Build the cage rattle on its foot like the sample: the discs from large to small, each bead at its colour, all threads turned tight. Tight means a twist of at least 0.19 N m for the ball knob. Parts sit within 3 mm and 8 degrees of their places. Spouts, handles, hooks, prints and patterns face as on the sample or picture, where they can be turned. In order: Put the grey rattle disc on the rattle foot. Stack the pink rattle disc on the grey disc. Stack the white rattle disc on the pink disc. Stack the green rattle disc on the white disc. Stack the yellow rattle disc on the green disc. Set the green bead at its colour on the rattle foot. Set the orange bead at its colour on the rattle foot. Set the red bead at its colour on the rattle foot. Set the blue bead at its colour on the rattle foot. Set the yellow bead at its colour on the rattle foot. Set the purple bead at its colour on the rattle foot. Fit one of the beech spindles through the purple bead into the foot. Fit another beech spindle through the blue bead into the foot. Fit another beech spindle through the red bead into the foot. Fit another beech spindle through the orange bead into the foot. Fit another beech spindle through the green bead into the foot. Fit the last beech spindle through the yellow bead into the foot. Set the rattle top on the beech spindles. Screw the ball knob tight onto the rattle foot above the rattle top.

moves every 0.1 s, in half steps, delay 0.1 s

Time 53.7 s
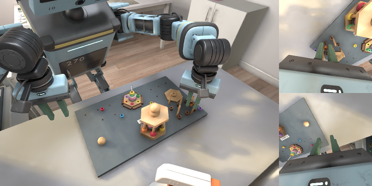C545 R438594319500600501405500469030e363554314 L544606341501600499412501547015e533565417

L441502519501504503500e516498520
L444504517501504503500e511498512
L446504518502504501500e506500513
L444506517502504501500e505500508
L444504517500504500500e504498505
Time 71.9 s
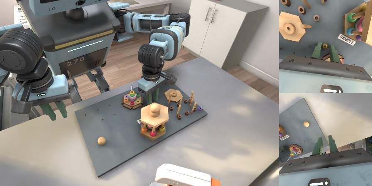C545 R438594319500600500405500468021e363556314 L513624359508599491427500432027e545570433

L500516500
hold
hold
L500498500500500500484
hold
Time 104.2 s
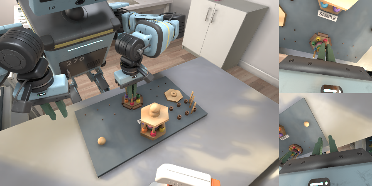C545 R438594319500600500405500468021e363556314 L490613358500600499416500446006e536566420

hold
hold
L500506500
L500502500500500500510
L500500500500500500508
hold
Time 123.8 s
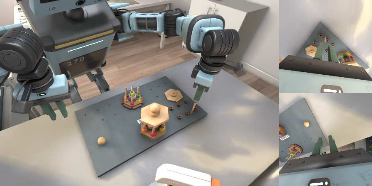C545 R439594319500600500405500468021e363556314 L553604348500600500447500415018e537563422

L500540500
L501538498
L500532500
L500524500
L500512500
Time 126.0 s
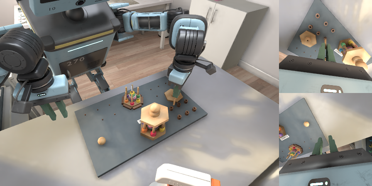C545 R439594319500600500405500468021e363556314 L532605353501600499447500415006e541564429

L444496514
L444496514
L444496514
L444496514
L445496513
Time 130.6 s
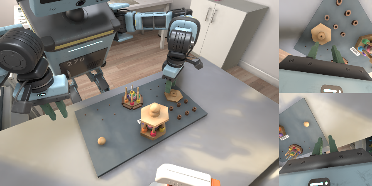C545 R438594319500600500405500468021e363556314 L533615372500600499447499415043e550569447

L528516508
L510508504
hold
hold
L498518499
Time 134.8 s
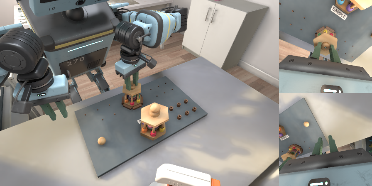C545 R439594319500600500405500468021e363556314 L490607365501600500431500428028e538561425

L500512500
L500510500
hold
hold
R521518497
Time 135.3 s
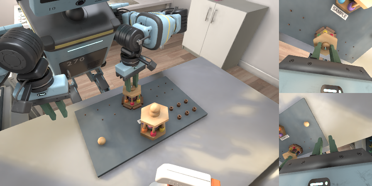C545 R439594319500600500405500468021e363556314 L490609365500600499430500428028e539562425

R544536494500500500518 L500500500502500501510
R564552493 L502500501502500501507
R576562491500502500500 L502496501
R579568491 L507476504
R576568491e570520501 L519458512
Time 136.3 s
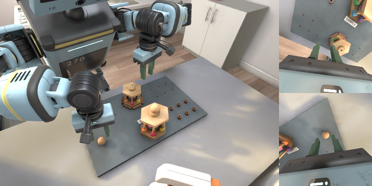C545 R465618316499600501405500469039e388565313 L506600375500600500431500428035e546561440

L591484562
L594484561
L592484560
L592484560
L589486558e504506569
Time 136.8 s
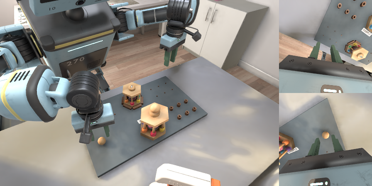C545 R465618316500600501405500469039e388565313 L534595394500600500430500428035e552564464

L575490549
L555494537
L531498519
hold
R500500500
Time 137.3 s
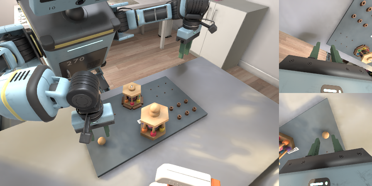C545 R465618316500600501405500469039e388565313 L549593404500600500431500428035e553566477

hold
hold
L500500500
R500508500
R500522500
R500532500
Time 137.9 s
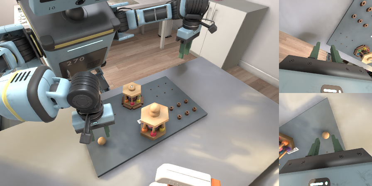C545 R465619316500600501405500469039e388565313 L549593404500600500431500428035e553566476

R500534500
R500530500
R500522500
R500516500
hold
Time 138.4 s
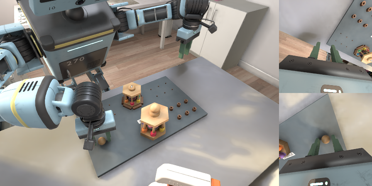C545 R465627316500600501405500469039e388569312 L549593404500600500431500428035e553566476

hold
R500498500500500500461
hold
R500500500
hold
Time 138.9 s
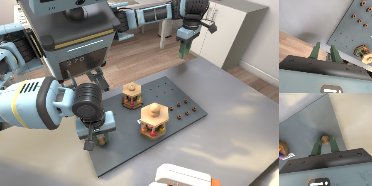C545 R465628316500600501405500469026e388569312 L549593404500600500431500428035e553566476

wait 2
R508482514
R514466530
R521464539
R523472545
R523476545 L500500500
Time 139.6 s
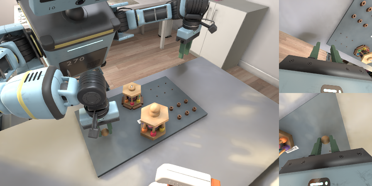C545 R468621323500600500405500469026e391567313 L549593404500600500431500428035e553566476

R523476545
R523476545e531476515
R525476546e533478516
R525476546
R523476545
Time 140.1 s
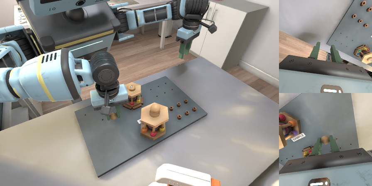C545 R475615336500600500405500469026e399562316 L549593404500600500431500428035e553566476

R523476545
R522476547
R524478548
R525478546
R523476545
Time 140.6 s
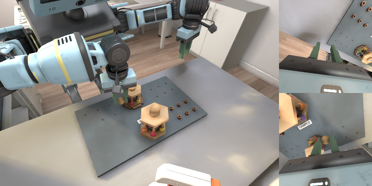C545 R481608348500600501405500469026e408558321 L549593404500600500431500428035e553566476

R523476545
R523476545
R523476545e530478528
R524480548
R523486545
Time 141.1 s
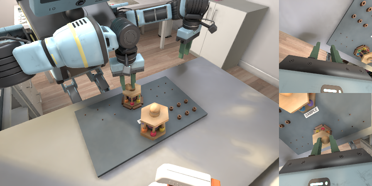C545 R487602360500600501405500469026e417554328 L549593404500600500431500428035e553566476

R515492528
hold
R500500500
hold
R500502500
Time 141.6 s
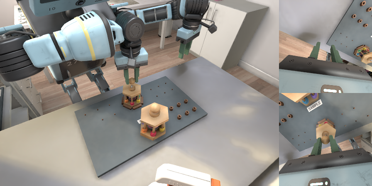C545 R490600366500600501405500469026e421552332 L549593404500600500431500428035e553566476

R500508500
R498514499
R498516499
R500514500
R500514500
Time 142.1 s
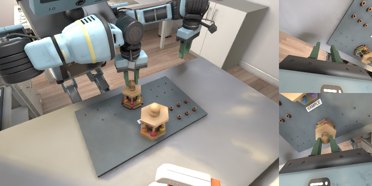C545 R490603366500600501405500469026e421553332 L549593404500600500431500428035e553566476

R500514500
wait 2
R500502500
hold
R500502500500506500500
R500502500500542500500
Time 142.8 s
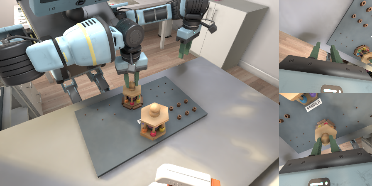C545 R490605366500600501405500469026e421554331 L549593404500600500431500428035e553566476

R500502500500582500500
R500502500498600499500e496478507
R500502500498604499500
R500502500500604500500
R501502498500604500500e498476511
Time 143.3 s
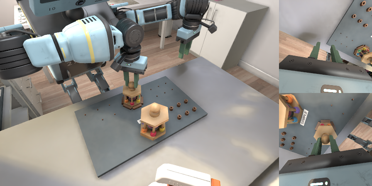C545 R490605366500600500408500538026e421550332 L549593404500600500431500428035e553566476

R500502500500602500500
R500502500500602500500
R500502500500602500500e496472514
R500502500498604499500
R501502498498604499500
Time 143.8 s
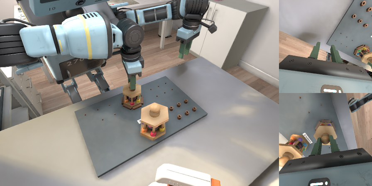C545 R490605366500600501480499598026e420544335 L549593404500600500431500428035e553566476

R501502498500604500500
R501502498500602500500
R501502498498602499500e499472521
R501502498498600499500
R501502498500600500500e500486512
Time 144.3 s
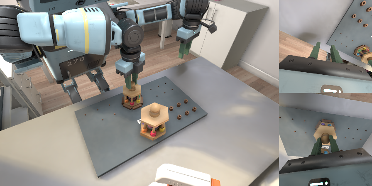C545 R490605366500600500570500572026e419537340 L549593404500600500431500428035e553566476

R501502498500598500500
R501502498500598500500e500500500
R500502500500598500500e500506496
R501502498500598500500e499504497
R501502498500568500500
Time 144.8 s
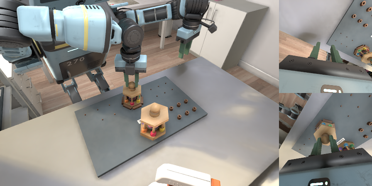C545 R490605366500600500599501486026e419535341 L549593404500600500431500428035e553566476

R500502500498528499500
hold
hold
R501502498500498500510
R501502498500498500509
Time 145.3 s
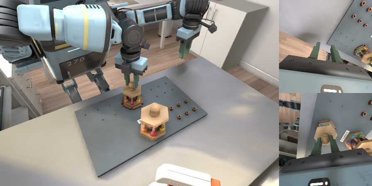C545 R490605366500600500590500456026e419534342 L549593404500600500431500428035e553566476

hold
hold
hold
R499500502500470500500e501534472
R500500500500428500500e504562455
R499502497500404500500
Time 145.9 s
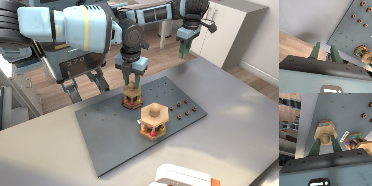C545 R490605367499600500594500465035e419538339 L549593404500600500431500428035e553566476

R500500500500398500500
R501498503500398500500
R500500500500398500500
R500500500500398500500
R500500500499398502500
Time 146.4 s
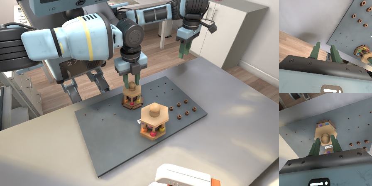C545 R490605366500600500583500555035e420548333 L549593404500600500431500428035e553566476

R500500500499398502500
R500500500500398500500
R500500500500398500500e501516494
R500500500500398500500e501504498
R500500500502396501500
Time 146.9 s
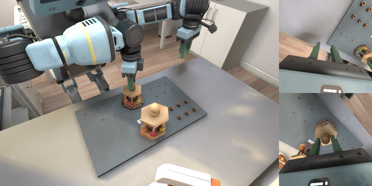C545 R490605366500600500502500600035e421554332 L549593404500600500431500428035e553566476

R500500500502398501500
R500500500500400500500e502514497
R500500500500398500500
R500500500499398502500
R500500500500398500500
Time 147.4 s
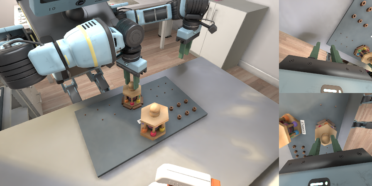C545 R490605366500600500418500557035e422557331 L549593404500600500431500428035e553566476

R500500500500396500500
R500500500500396500500e501508498
R500500500500398500500
R500500500500398500500
R500500500499398502500
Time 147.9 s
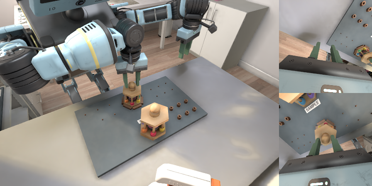C545 R490605366500600500406500465035e423561330 L549593404500600500431500428035e553566476

R500500500499398502500
R500500500502396501500
R500500500502398501500
R500500500500430500500
R499500502500470500500
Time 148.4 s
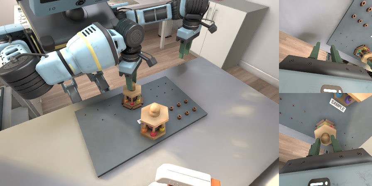C545 R490605366500600501476500403035e424565330 L549593404500600500431500428035e553566476

hold
R500500500500500500465
hold
hold
hold
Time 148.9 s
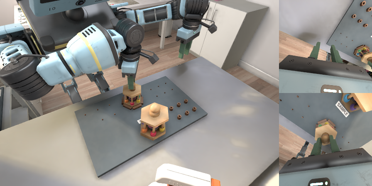C545 R490605366500600500489500401027e424565330 L549593404500600500431500428035e553566476

R500500500500502500500
R500500500500532500500
R500500500498574499500e499486502
R500500500498598499500
R501500498500606500500
